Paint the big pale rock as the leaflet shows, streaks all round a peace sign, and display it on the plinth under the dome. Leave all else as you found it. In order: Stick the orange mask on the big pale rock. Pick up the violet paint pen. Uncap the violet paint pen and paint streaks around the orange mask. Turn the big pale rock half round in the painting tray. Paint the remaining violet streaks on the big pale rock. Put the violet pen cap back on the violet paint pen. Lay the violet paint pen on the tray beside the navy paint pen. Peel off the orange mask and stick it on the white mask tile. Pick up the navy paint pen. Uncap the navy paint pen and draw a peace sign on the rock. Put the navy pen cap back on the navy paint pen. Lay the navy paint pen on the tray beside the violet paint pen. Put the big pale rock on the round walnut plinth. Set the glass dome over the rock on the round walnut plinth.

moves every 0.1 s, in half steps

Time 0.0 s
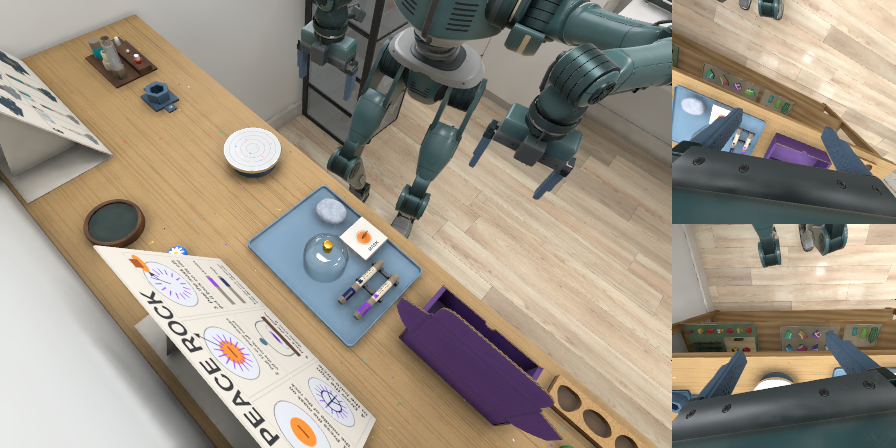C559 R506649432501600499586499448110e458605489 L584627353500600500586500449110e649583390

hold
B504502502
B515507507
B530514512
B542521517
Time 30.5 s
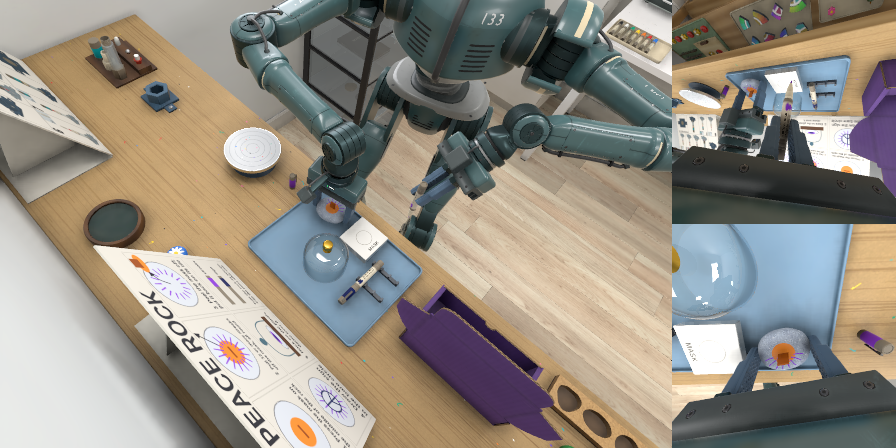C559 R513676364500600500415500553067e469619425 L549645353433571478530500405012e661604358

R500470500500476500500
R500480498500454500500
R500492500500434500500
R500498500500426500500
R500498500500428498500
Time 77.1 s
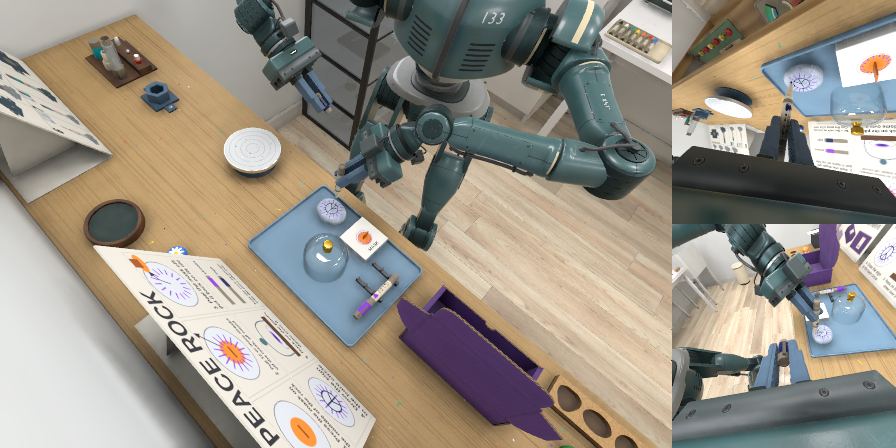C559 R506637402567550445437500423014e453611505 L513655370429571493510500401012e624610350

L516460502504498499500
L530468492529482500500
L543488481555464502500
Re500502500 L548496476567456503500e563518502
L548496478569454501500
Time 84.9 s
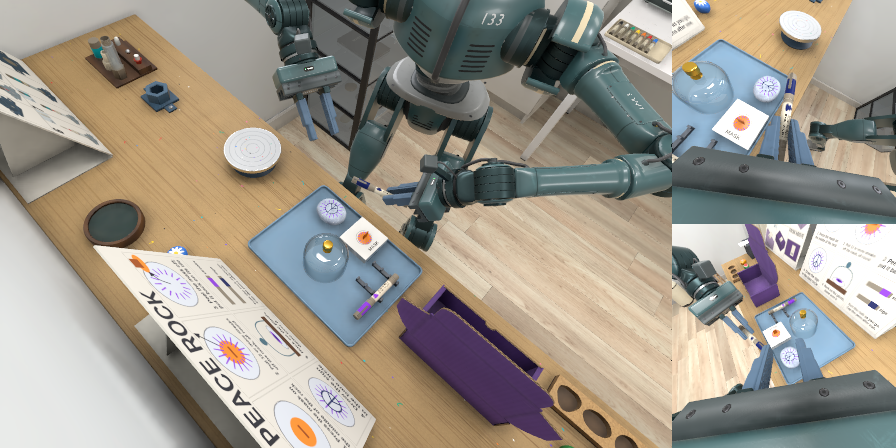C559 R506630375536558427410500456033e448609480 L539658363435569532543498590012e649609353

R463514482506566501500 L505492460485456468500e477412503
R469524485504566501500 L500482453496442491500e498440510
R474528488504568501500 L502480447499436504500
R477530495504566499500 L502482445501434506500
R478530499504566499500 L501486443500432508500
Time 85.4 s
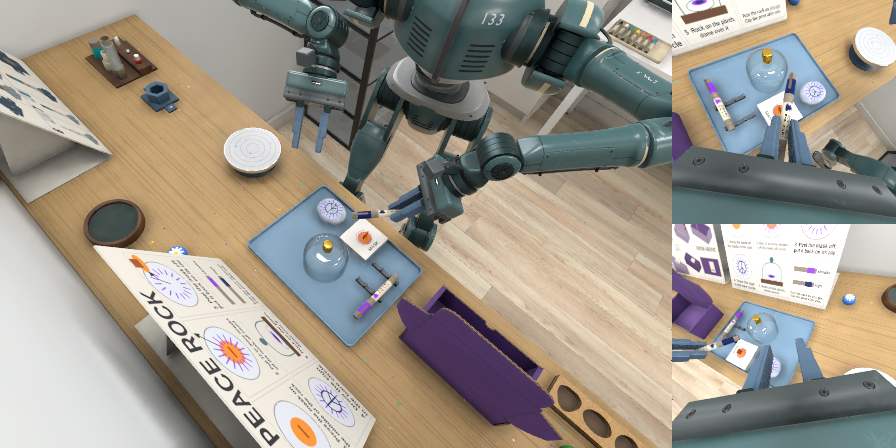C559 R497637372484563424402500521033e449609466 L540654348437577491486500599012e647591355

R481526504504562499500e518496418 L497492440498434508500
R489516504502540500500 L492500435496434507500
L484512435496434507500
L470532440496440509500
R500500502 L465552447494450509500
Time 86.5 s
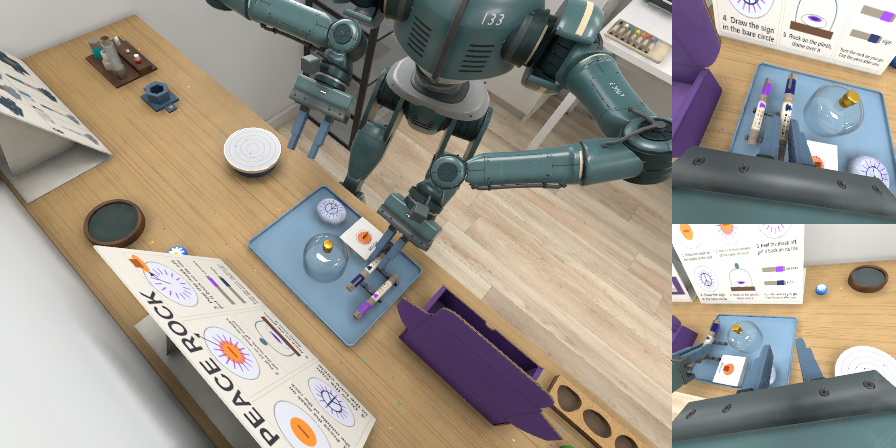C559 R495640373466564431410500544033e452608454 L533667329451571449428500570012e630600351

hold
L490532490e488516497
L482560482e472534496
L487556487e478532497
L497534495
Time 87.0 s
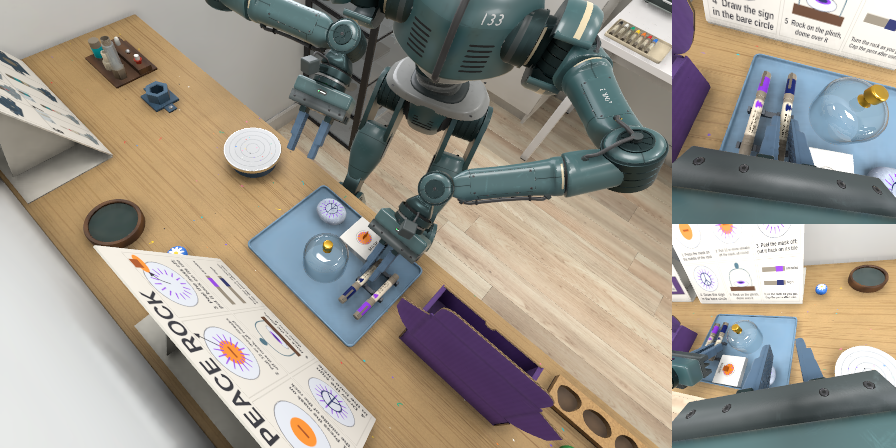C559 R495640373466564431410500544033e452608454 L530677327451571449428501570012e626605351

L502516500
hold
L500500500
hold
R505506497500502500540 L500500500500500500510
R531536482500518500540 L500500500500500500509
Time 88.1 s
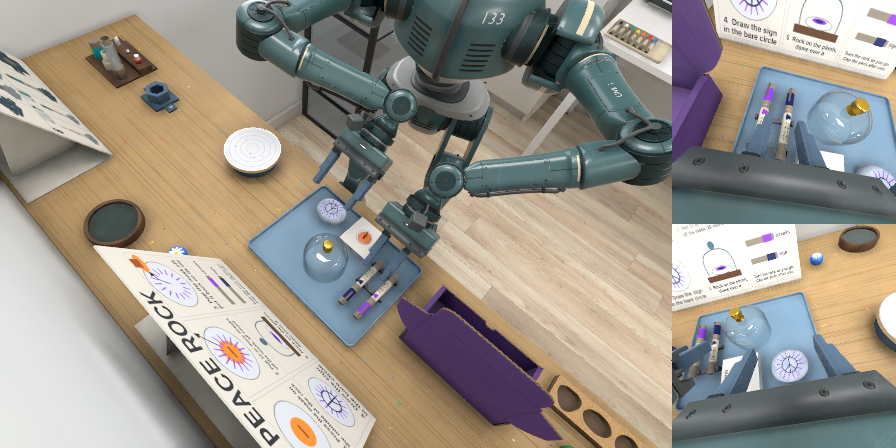C559 R512661363446564445429500570080e472611422 L533666325451570448428500569032e628600351

R509530496500504498500 L555442455500490498500
L575450441500488498500
L585454433500488500500e570476516
L580458436500488500500
L548476461500492500500
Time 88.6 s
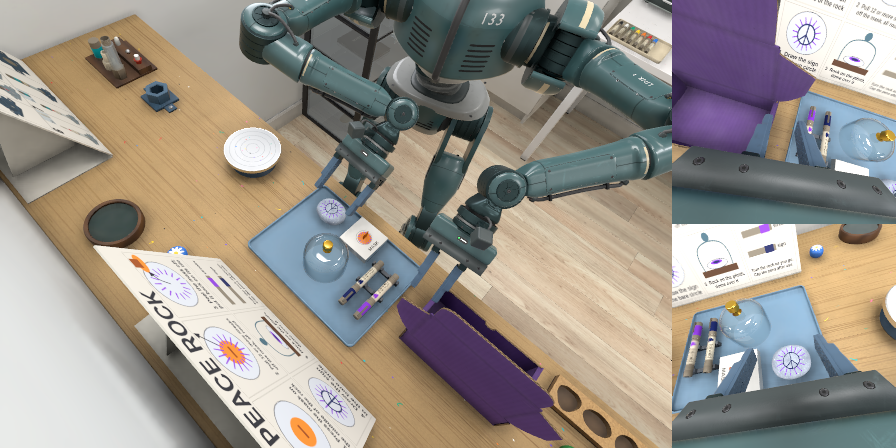C559 R512663363446564446430500571080e474612420 L552653309457571443421500561032e645593354

L515492487
L500500500
hold
R500506500e505492497
R498536500500496500500e503488497
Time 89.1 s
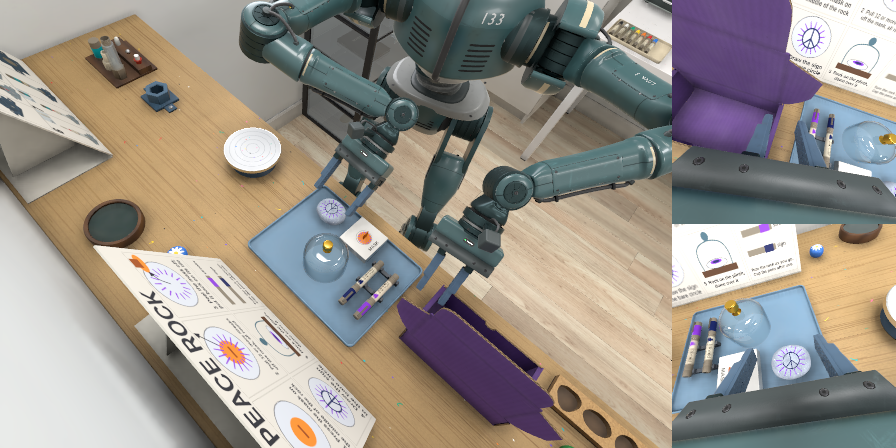C559 R512665362446564446429500571080e474611420 L553653308457571443420500560032e647593355

R498566500500492500500e505506495
R498562500e507520495
R498540500
R500516500
hold
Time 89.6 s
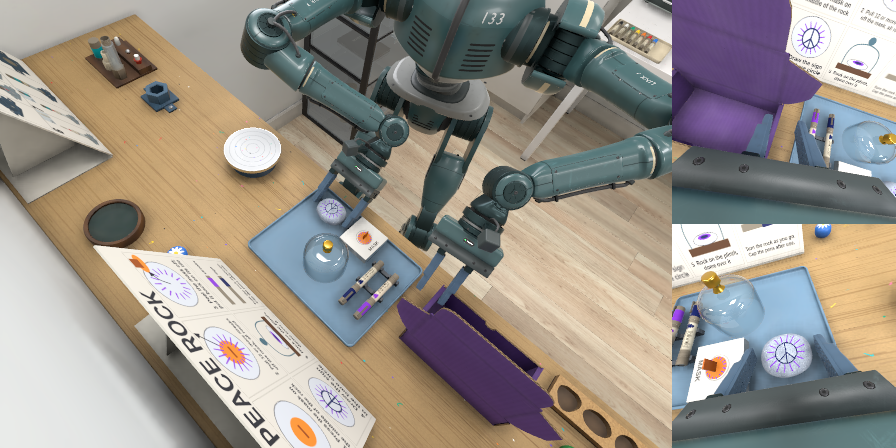C559 R512676362448564444427500568080e475614419 L553653309457571443420500560032e647592355

hold
R500500500500500500474
hold
hold
hold
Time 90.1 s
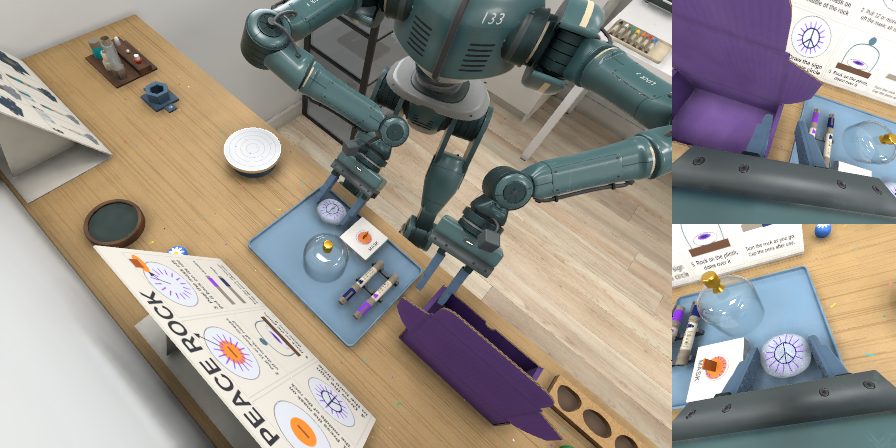C559 R512676362448564444427500568067e475614419 L553653309457571443420500560032e647592355

hold
hold
R500472500
R498446500
R486430499
R466430498
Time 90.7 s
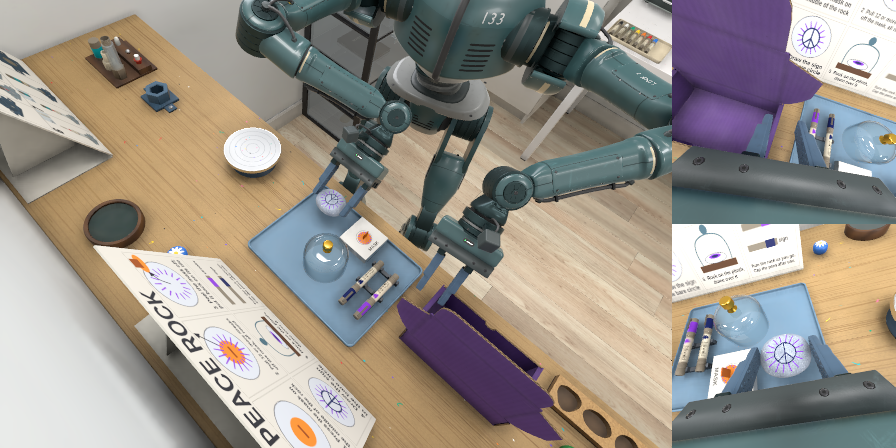C559 R510665362448565444427500568067e473609421 L553653308457571443420500560032e647592355

R425454496
R389484494e435480578
R370498494e435488588
R368498493e446492586
R370498494e458496579
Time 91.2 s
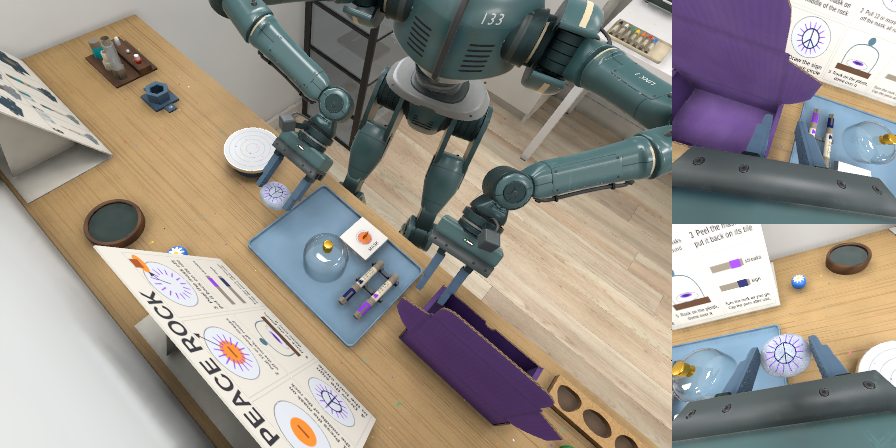C559 R478661360448564444427500568067e458603441 L553653309457571443420500560032e647593355

R372500494e465502574
R370498494e473504566
R370498494e479506559
R372498494e486504546
R372500494e490504535
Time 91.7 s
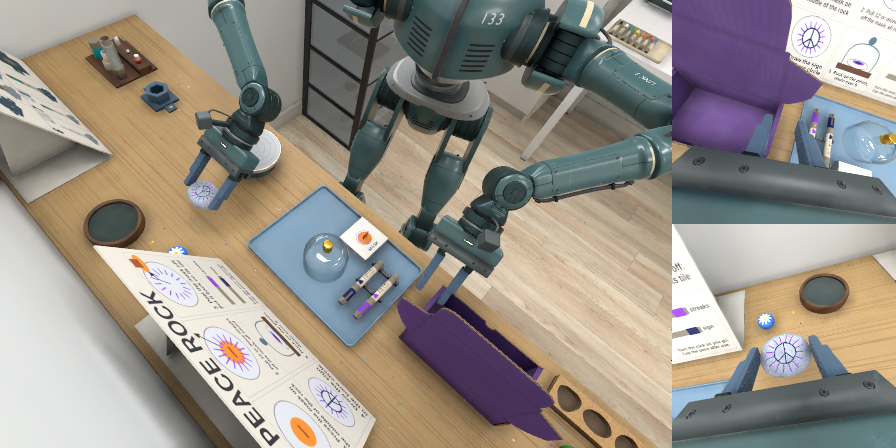C559 R443661358448564444427500568067e451604458 L553653309457571443420500560032e647593355

R372498494500502500500e495500523
R372498494
R375498492
R385502493
R423516495
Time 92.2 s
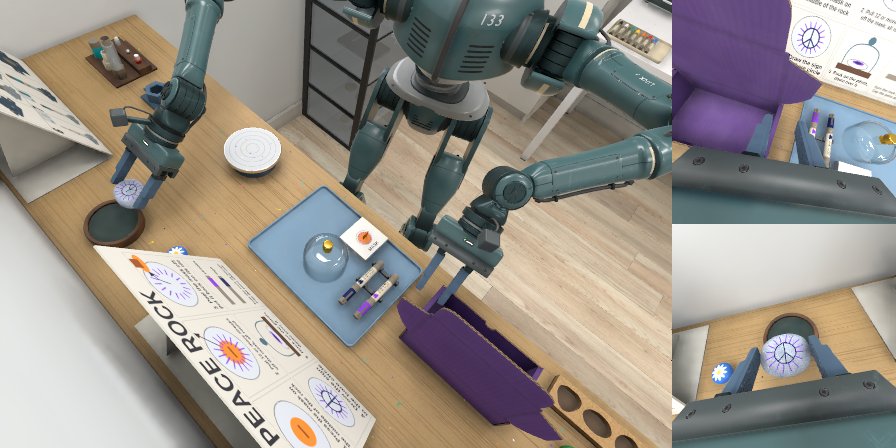C559 R409661357447564444428500569067e451606460 L553653309458571443420501560032e647593355

R464528496
R491522496
R500508498
hold
hold
hold
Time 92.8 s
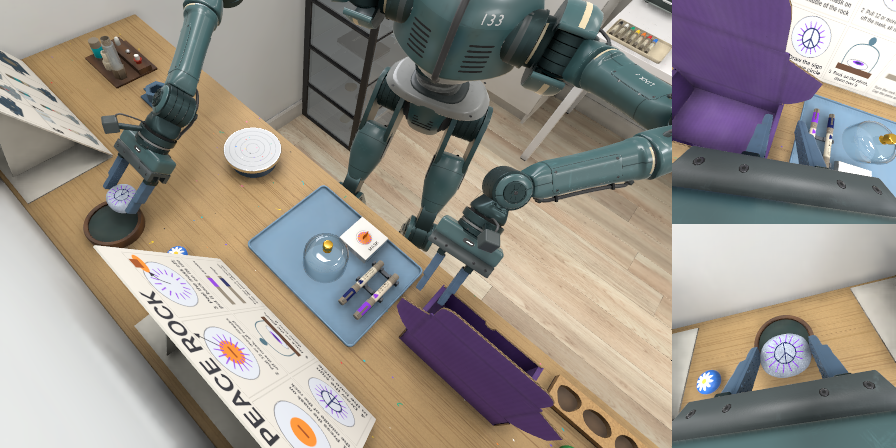C559 R407665357447564444428500569067e451608458 L553653308457571443420500560032e647593355

R485508476
R469518454e520510439
R471528455
R480530471
R490530488
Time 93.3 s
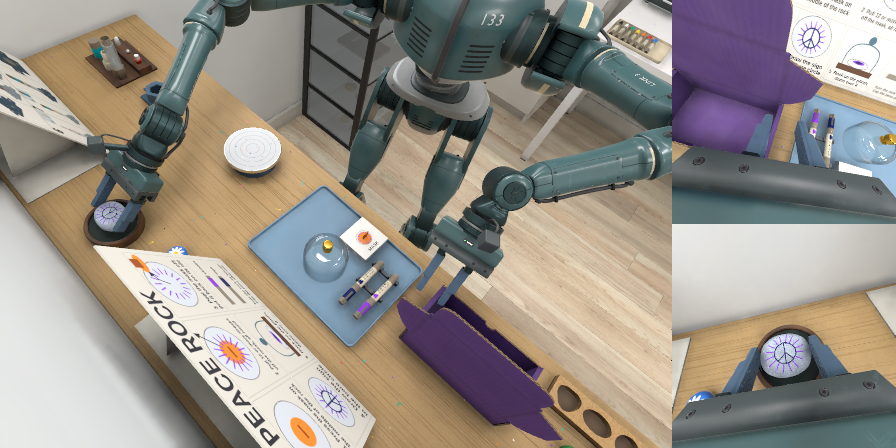C559 R401670348447564444428500569067e455612446 L553653308458571443420500560032e647593355

R497522497
R500512500
hold
hold
R500504500
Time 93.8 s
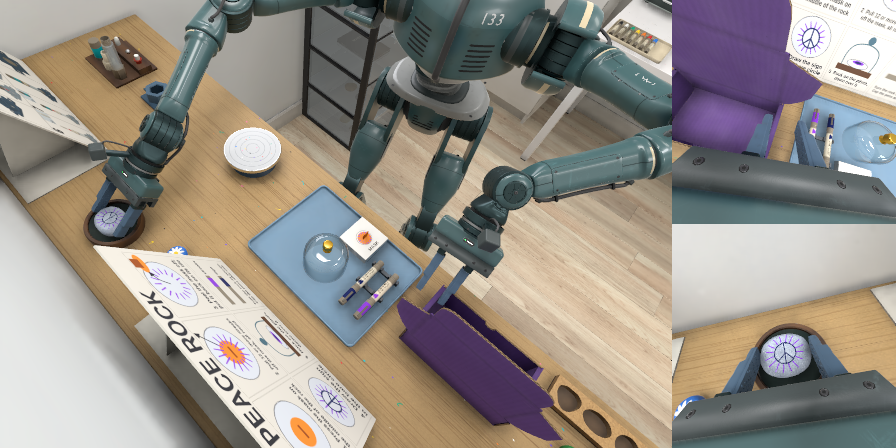C559 R401673348447564444427500569067e455614445 L553653309457571443420500560032e647593355

R500502500502500498510
R500502500502500498509
R500500500500500500500
hold
R500496502
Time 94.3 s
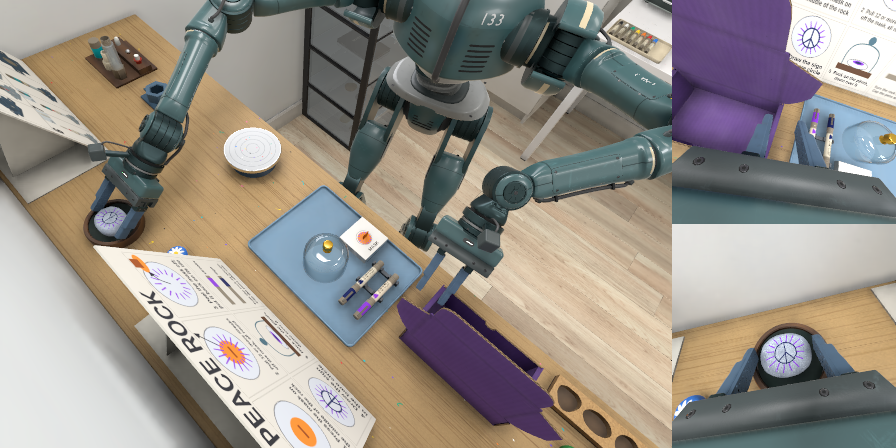C559 R401673348447564444427500569076e456614445 L553653309457571443420500560032e647593355

R500468502
R506440499500500500464
R534434493500496500500
R568448489500494500500
R600464483500494500500e497468514
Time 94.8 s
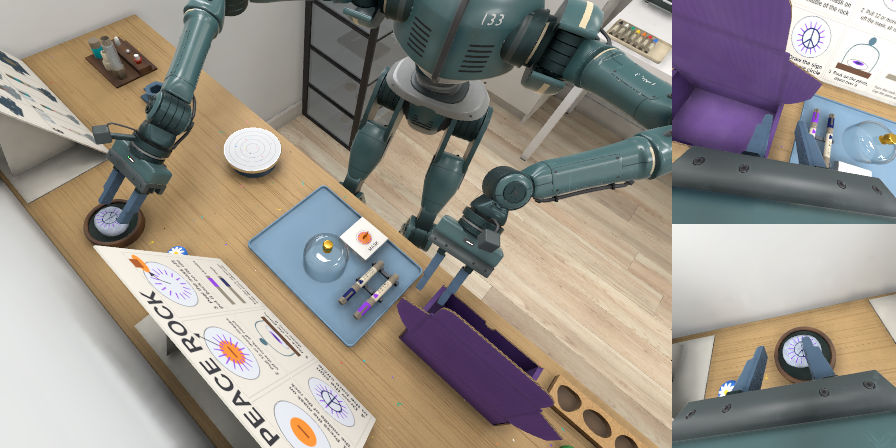C559 R411659346449564443425500567045e454607449 L553653309457571443420500560032e647593355

R619476481500492500500e501470504
R627482481500490500500
R629484482500492500500
R628484479500492500500
R630484478500490500500e518480467
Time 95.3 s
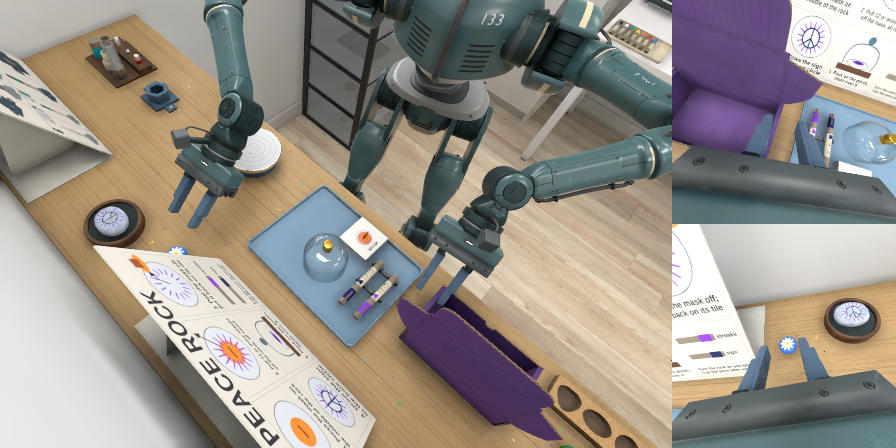C559 R446654341453564439420500560040e455602447 L553653309458571443420500560032e647593355

R628482479500490498500
R629482482500490498500
R627484481500490500500e532486450
R628484479500492500500e539482445
R630482480500492500500e544486442
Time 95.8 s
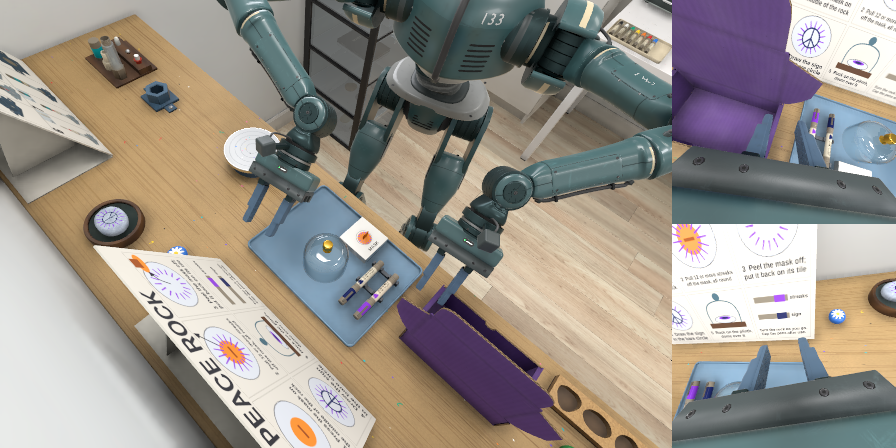C559 R478650336459564435416500554040e463597435 L553653309458571443420501560032e647593355

R629482482500490500500e548488443
R623484482500490500500e553486444
R610490484500492500500e552490450
R572510488500494500500
R534530495
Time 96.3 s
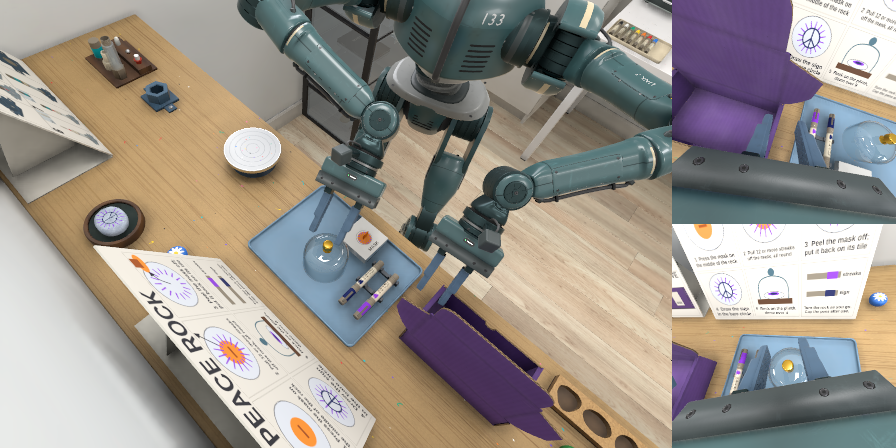C559 R508649332463564432412500547040e476595421 L553653309457571443420500560032e647593355

R508524500
R500508500
hold
hold
hold
R502528500
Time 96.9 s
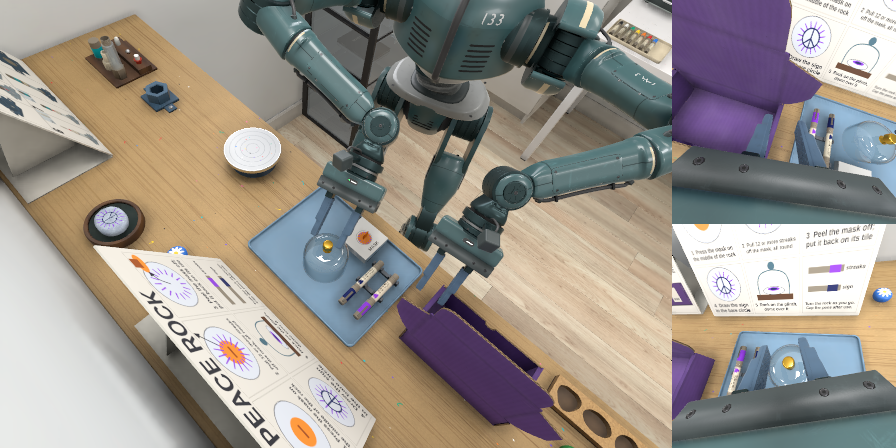C559 R509651332464564432412500547040e476596420 L553653309457571443420500560032e647593355

R504554501
R502552500
R500530500
R500512500
R500504500
